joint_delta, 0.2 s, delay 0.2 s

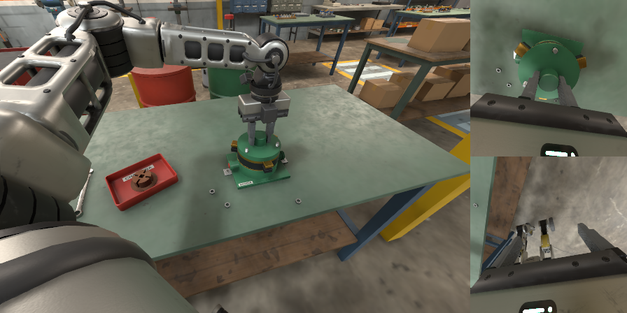R joints 118 58 -95 122 -67 98 -115, 342 -214 1066, 0 0 -100, 0 -100 0, 110. L joints 105 44 -106 94 -80 83 96, 480 218 961, 0 0 -100, 75 -66 0, 36. Torso joints 394. Base. Head 34 43. Camera 110 47 1272, 61 41 -68, 56 -83 0

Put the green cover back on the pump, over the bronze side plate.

L498500501500499500500516 B500500500
